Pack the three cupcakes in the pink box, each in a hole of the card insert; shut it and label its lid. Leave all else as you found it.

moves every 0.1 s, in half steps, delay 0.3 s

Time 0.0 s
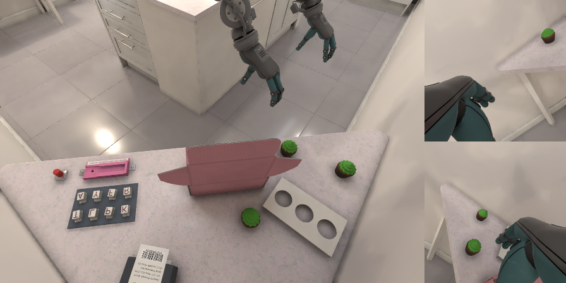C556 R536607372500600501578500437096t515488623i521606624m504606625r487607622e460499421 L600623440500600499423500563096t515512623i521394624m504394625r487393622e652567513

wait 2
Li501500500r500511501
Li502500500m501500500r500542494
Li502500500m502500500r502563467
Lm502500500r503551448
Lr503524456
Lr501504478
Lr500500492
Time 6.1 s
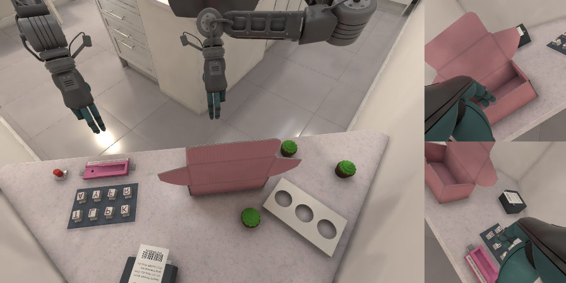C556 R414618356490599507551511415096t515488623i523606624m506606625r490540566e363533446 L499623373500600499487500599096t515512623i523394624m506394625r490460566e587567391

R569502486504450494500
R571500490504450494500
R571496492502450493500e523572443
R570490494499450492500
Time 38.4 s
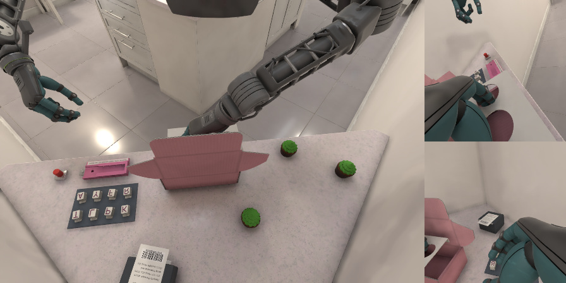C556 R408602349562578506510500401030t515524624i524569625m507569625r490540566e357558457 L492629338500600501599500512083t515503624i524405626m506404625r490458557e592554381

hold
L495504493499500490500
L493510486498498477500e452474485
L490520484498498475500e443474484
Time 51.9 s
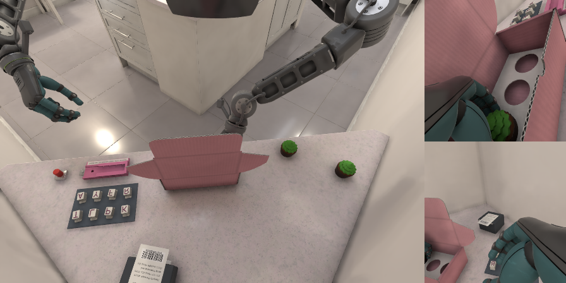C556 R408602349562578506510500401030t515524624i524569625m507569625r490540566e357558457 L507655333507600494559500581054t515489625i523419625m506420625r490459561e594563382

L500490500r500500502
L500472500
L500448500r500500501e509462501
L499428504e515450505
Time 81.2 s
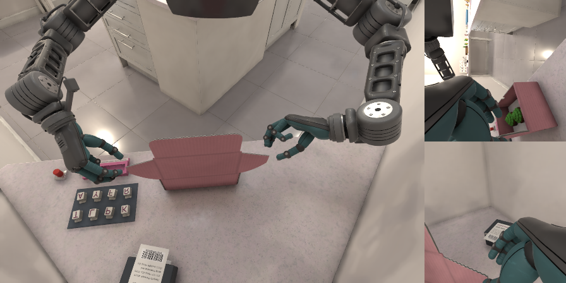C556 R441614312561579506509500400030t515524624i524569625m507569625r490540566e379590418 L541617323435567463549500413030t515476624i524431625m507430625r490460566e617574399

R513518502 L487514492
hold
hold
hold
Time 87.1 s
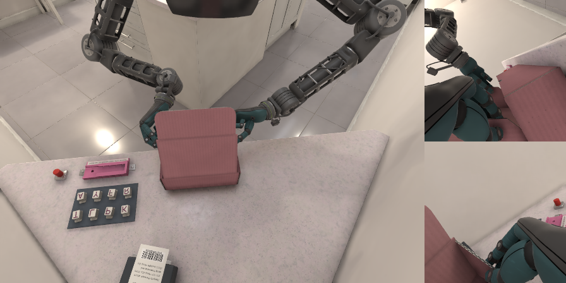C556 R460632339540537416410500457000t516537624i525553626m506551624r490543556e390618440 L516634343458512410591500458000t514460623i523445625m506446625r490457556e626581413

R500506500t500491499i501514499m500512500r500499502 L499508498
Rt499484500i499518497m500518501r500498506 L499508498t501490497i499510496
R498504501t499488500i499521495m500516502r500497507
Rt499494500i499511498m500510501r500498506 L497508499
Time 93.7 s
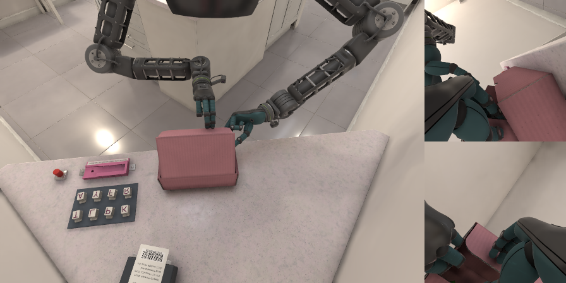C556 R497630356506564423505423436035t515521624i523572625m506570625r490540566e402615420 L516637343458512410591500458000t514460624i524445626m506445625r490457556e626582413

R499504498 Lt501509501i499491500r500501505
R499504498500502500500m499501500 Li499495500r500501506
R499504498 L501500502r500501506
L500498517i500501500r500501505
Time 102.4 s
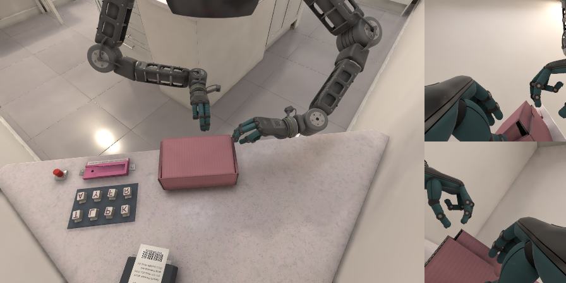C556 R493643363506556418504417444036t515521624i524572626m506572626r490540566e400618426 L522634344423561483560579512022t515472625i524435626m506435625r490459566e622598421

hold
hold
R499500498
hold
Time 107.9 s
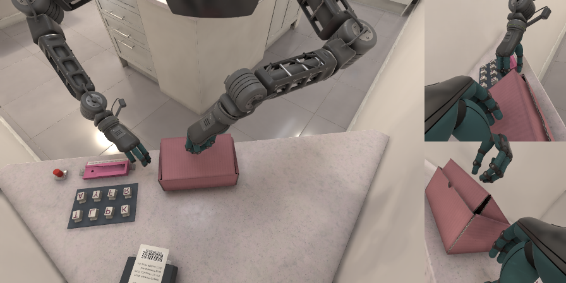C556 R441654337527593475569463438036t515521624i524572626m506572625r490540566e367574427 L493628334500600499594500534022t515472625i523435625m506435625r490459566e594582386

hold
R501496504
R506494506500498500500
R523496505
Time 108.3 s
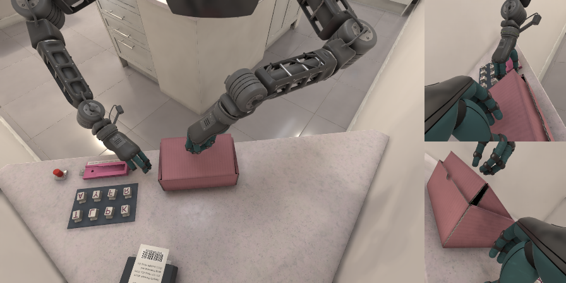C556 R441657334526594478571466439036t515521624i524572626m506572625r490540566e369575423 L493628334500600499594500534022t515472625i523435625m506435625r490459566e594582386

R539500503
R547500502
R542500504
hold
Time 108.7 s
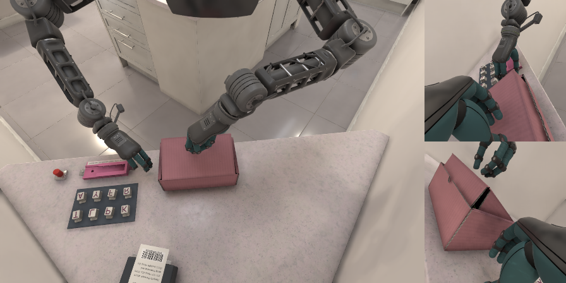C556 R443656335526594479572466439036t515521624i524572626m506572625r490540566e370574422 L493628334500600499594500534022t515472625i523435625m506435625r490459566e594582386

R496500501
R474500499
R461500497e487516528
R458500496
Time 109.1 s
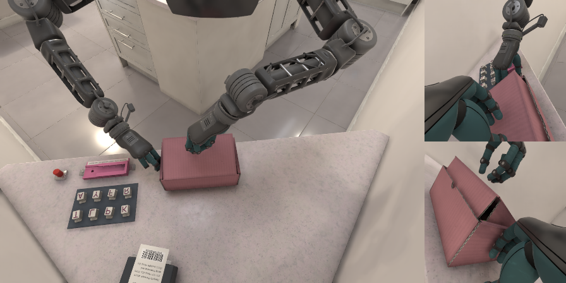C556 R451656335526594478572466439036t515521624i523572626m506572625r490540566e372572418 L493628334500600499594500534022t515472625i523435625m506435625r490459566e594582386

R465502497
R480500498
hold
hold
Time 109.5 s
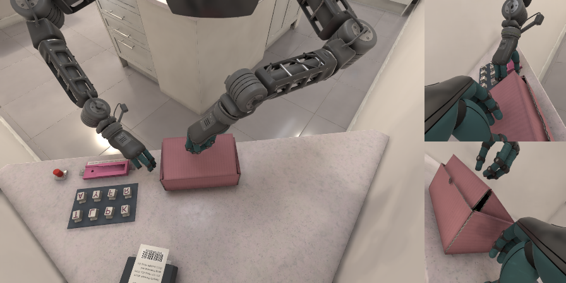C556 R444656335526594479572466439036t515521624i523572626m506572625r490540566e370574422 L493628334500600499594500534022t515472625i523435625m506435625r490459566e594582386

hold
hold
L503508501
L504516505
L505520507
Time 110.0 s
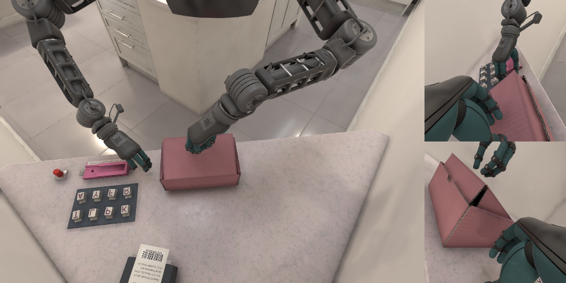C556 R441656335526594478572466439036t515521624i523572626m506572625r490540566e369575424 L493628334500600499594500534022t515472625i523435625m506435625r490459566e594582386

L505520507
L505518507
L502516506
L500516506
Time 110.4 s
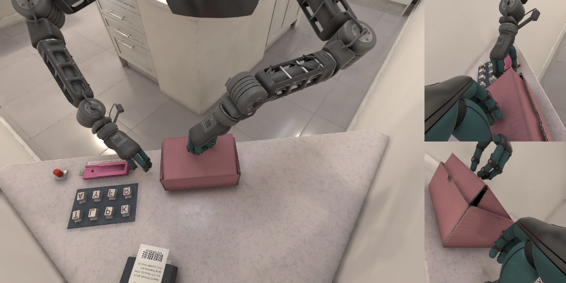C556 R441656335526594478572466439036t515521624i523572626m506572625r490540566e369575424 L494631335500600499594500534022t515472625i523435625m506435625r490459566e594583387

L499516504
L501514504
L501514504t499502499
hold
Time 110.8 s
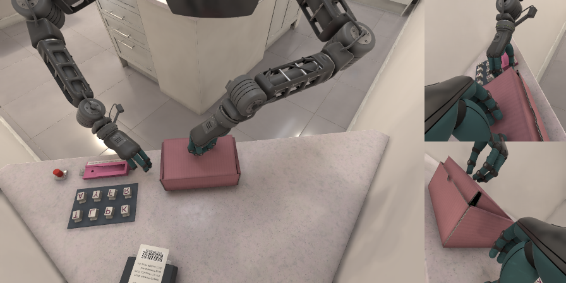C556 R441656335526594478572466439036t515521624i523572626m506572625r490540566e369575424 L494634336500600499594500534021t515471625i523435625m506435625r490459566e595584388

hold
hold
Li500499501
Lt500496500i500501500m500503499r500500499
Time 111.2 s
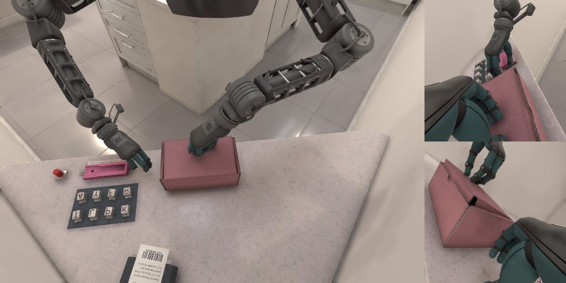C556 R441656335526594478572466439036t515521624i523572626m506572625r490540566e369575424 L494636337500600499594500534021t515471623i523435625m506435625r490459566e595585388

L501508502t501491498i500504499m500505498r500500497
L501512502t501488497i499506498m500506498
L501516502t501492498i499505499m500503499r500500497
L501514502t499508502i500497501m500496502r500500503
L501514502i501495502
L501512502i501494502
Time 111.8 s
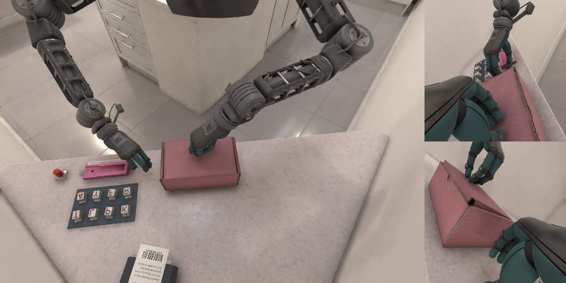C556 R441656335526594478572466439036t515521624i523572626m506572625r490540566e369575424 L494637337500600499594501534008t516462621i523438624m506440623r490459563e595586388

L499508503i501495502m500498501r500500501
Li501495501m500498501
Lm501497501
hold
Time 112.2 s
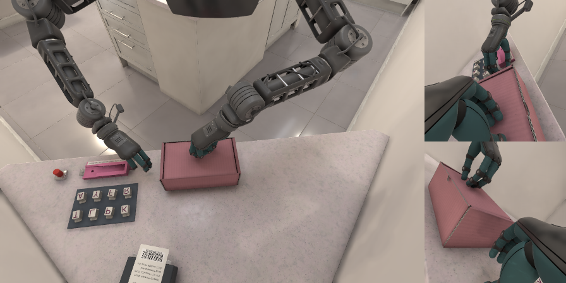C556 R442656335526594478572466439036t515521624i523572626m506572625r490540566e369575424 L494639337500600499594500534020t515471624i523436625m506436625r490459566e595587389

L500500500
Lm500497501
L498500501
hold
Li500499500
R498488501t500501500i500499500m500499500 L500490500t500507500i500492499m500490500
R497468499 L500472500m500488500
R495446493498502501500 L505456507500492500500i500496500m500493500
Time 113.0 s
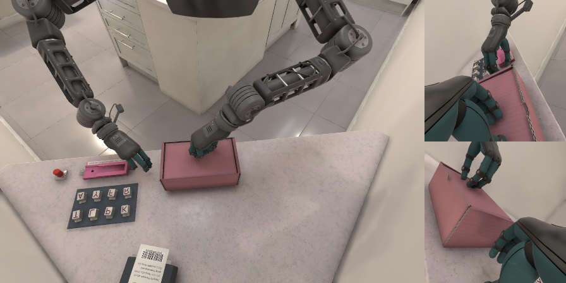C556 R441656335526594478572466439036t515521624i523572626m506572625r490540566e369575424 L494639337500600499594500534023t515472624i524432626m506434625r490459566e595587389

R499428485497506499500t500501500 L515448520500480500500i500501500m500501500
R511430466492518496500 L529454522500466500500
R531450436487534494500 L537470510500452500500
R542468413483542493500 L539482495498444501500
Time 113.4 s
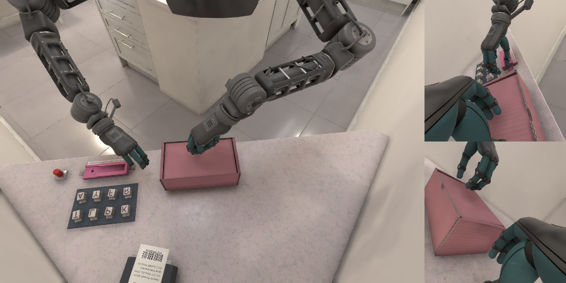C556 R441648334526594477571466439035t515522624i523571626m506571625r490540566e368570424 L495633338500600499592500538038t514478624i524425625m506424625r490459566e596585389

R542474403478548493500e568450410 L534486482498442501500e514502510
R538478404476550493500e568488423 L533490480500442500500e506500504
R542484407479550495500e568522434 L538494482500442500500e506500504
R547484405481550494500e575538436 L541496484500450500500
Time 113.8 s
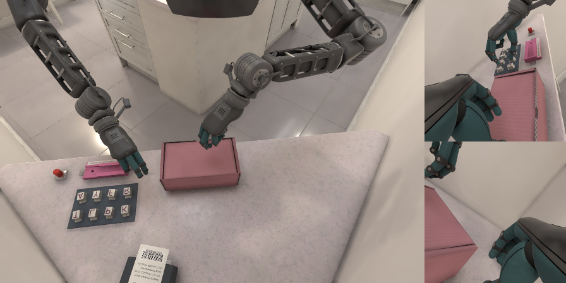C556 R447638319523590462553456427034t515522624i523571626m506571625r490540566e373557414 L503627339500600498573501568036t514479624i524427625m506427625r490459566e604583392

R549484404481550494500e593536432 L536496483500464500500
R549482404478550493500e605534436 L523496488500478500500
R548482407478550493500e615544443 L511498494
R542488422483544493500e610544457
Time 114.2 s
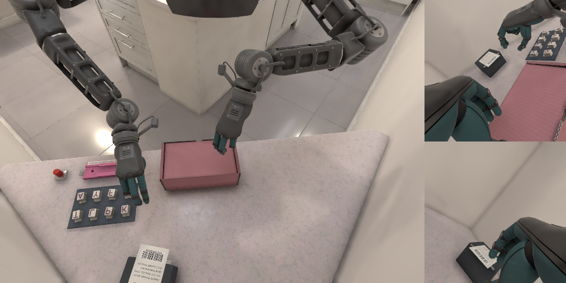C556 R456633298509582444521443420034t515522624i523571626m506571625r490540566e388558398 L510625335500600498542502591036t514479624i524427625m506427625r490459566e605583393

R533492442488532496500e588538473
R520496466491520499500e560526485
Re526514495
R501502497
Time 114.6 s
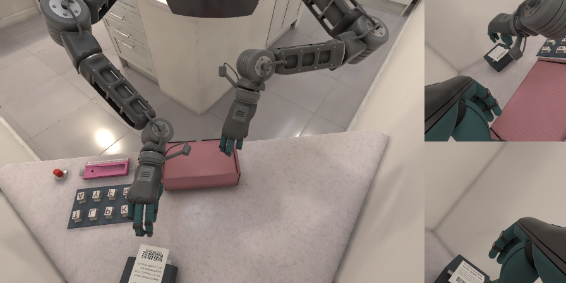C556 R464629279492574433493433426034t515522624i523571626m506571625r490540566e410566386 L513625334500600498536502593036t514479624i524427625m506427625r490459566e606583394

hold
hold
hold
hold
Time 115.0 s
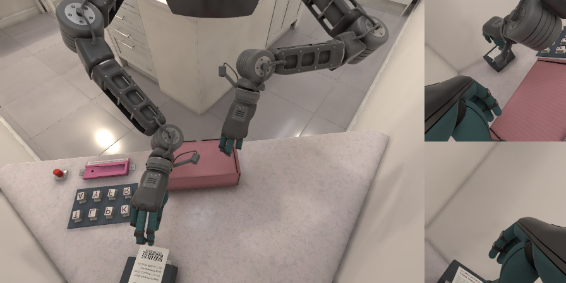C556 R465629276488572432489431429034t515522624i523571626m506571625r490540566e418569384 L513625334500600498536502593036t514479624i524427625m506427625r490459566e606583394

R501502502
hold
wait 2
R499522498
R498544494502500499500
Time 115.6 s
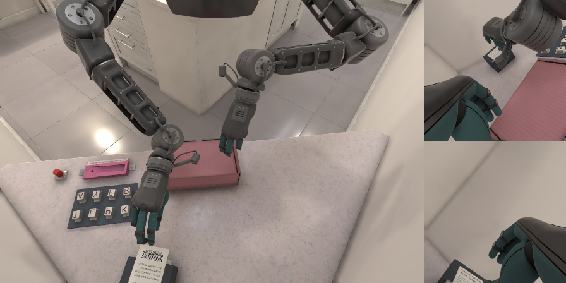C556 R465629276488572432489431429034t515522624i523571626m506571625r490540566e418569384 L513625334500600498536502593036t514479624i524427625m506427625r490459566e606583394

R500564494e529534503 L500500500
R499570490502500499500e540540501
R496558482
R495536474
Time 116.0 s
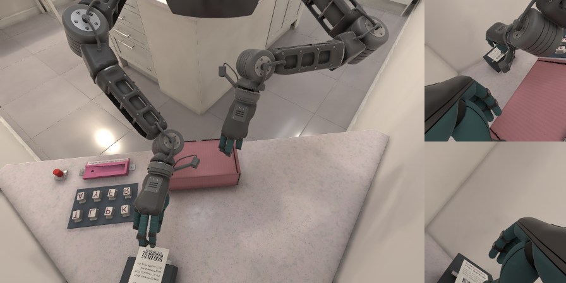C556 R465636275488573432488431428034t515522624i523571626m506571625r490540566e420572385 L513625334500600498536502593036t514479624i524427625m506427625r490459566e606583394

R494516470
R497506473
R498500484
hold
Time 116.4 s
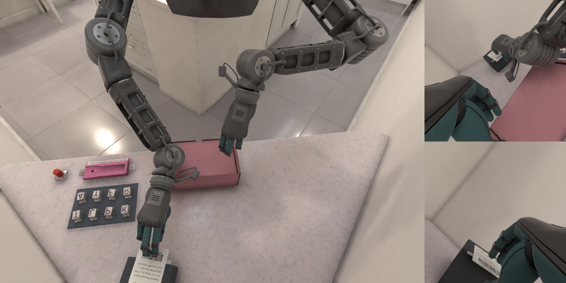C556 R464647271488573433488432428034t515522624i523571626m506571625r490540566e428580385 L513625334500600498536502593036t514479624i524427625m506427625r490459566e606583394

hold
hold
hold
hold
hold
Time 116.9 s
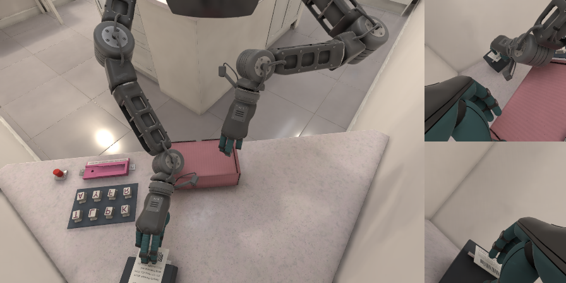C556 R464647268489573433488432428034t515522624i523571626m506571625r490540566e432582385 L513625334500600498536502593036t514479624i524427625m506427625r490459566e606583394

R497498499
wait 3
Rt500505500i500494500m500495500
hold
Rt500505500i500494500m500495500
Rt500504500i500494500m500495500
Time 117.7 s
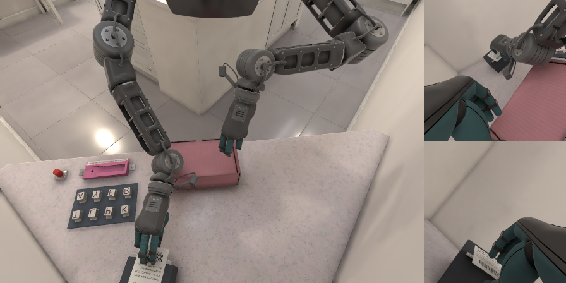C556 R463647268489573433488432428034t515522624i523571626m506571625r490540566e432582385 L513625334500600498536502593036t514479624i524427625m506427625r490459566e606583394

Rt500504500i500494500m501495500
Rt500504500i500494500m501495500
Rt500504500i500494500m500495500
Rt500505500i500494500m500494500
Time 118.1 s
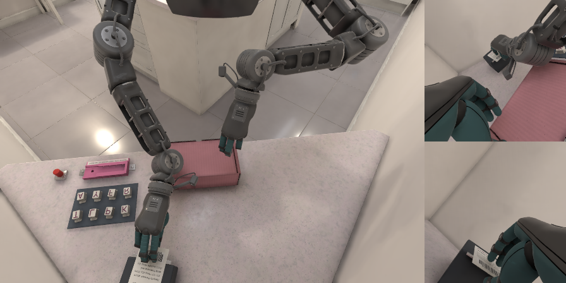C556 R463647268489573433488432428022t515528624i523564626m506565625r490540566e432582385 L513625334500600498536502593036t514479624i524427625m506427625r490459566e606583394

Rt500505500i500493500m500494500
Rt500505500i500494500m500494500
R500500500t500506500i500498499m500497500
Rt500506498i499495498m500498498
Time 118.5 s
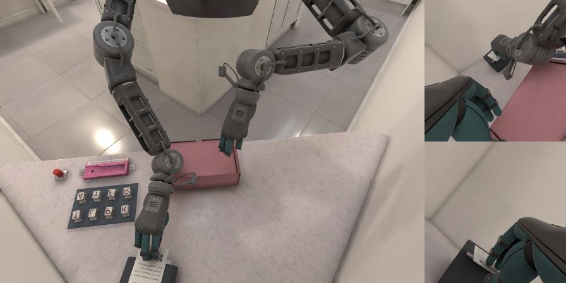C556 R464647268489573433488432428009t515533625i524556626m506558626r490540566e432582385 L513625334500600498536502593036t514479624i524427625m506427625r490459566e606583394

Rt501510496i499494497m499496497r500500497
Rt501509497
R500504500502500499500t501507498r500500497
R501506502i498494498r500500497e494516506
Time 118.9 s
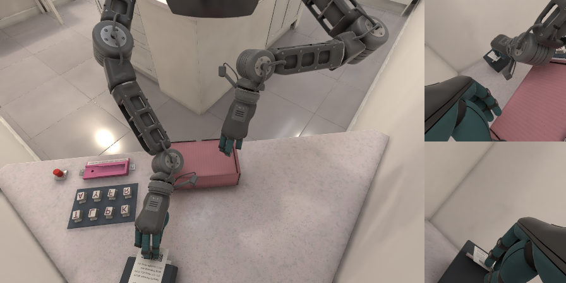C556 R464646268488573433488432428006t515534625i524555626m507556626r490540566e432582385 L513625334500600498536502593036t514479624i524427625m506427625r490459566e606583394

Rt501507498i498493498e491528510
Rr500500497e492530513
R501508504r500501497e494530513
Re496530512
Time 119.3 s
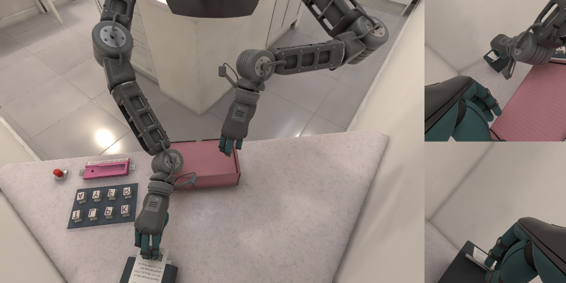C556 R464646268489573433488432428003t515536624i525554626m506555625r490540562e431583386 L513625334500600498536502593036t514479624i524427625m506427625r490459566e606583394

Re496532514
R501510504r500501498e499532515
Re503530514
Re505530515
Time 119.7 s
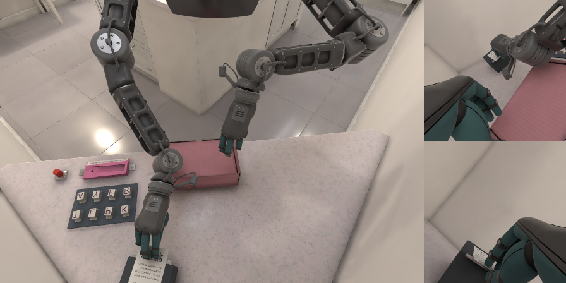C556 R464646268489573433488432428003t515536624i524554626m506555625r490541558e429589388 L512625334500600498536502593036t514479624i524427625m506427625r490459566e606583394

R502504506r500501499
R503490509
R503472514 L499502503500498500500
R505454520t500503499i498492497m500497499
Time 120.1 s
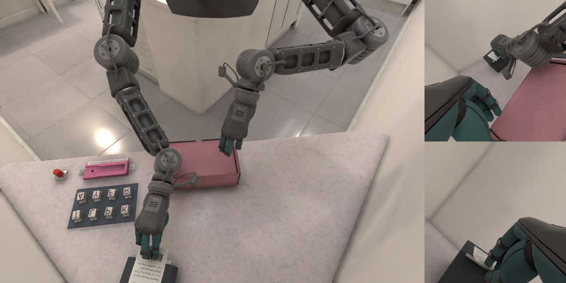C556 R463646267489573432488431428003t515536624i525554626m506555625r490542557e429595391 L512625334500600498536502593036t514479624i524427625m506427625r490459566e606583394

R504440522502500499500t500503499i498496498
R504426522i499497499
R505420526t500505499m500497499
R504420530
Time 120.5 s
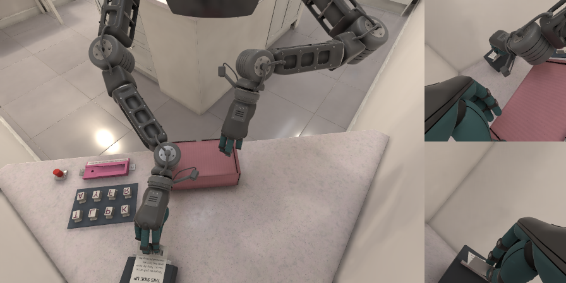C556 R464640270489573433488432428000t515539623i524550625m506553624r490543556e423595392 L512625335500600498535502593036t514479624i524427625m506427625r490459566e606583394

R506430534500492500500i499496499
R509454539497478499500m500497499
R508476542497468497500t500506498i499495498
R509492544497466497500
